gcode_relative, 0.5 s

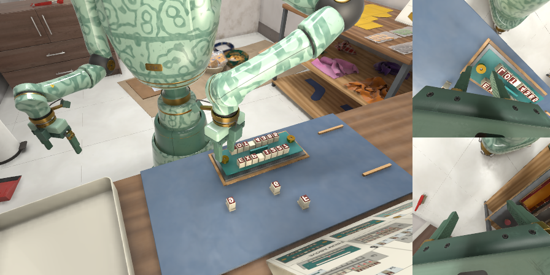R 365 -303 2, 0 0 -100, 0 100 0, 110. L 360 272 78, 0 -1 -100, -86 51 0, 42. Base. Camera 829 348 585, -70 -19 -69, -22 97 -5

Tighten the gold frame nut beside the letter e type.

T2 G91 G1 X-19.0 Y59.3 Z86.6 A-2.1 B1.4 C0.4 S102.6
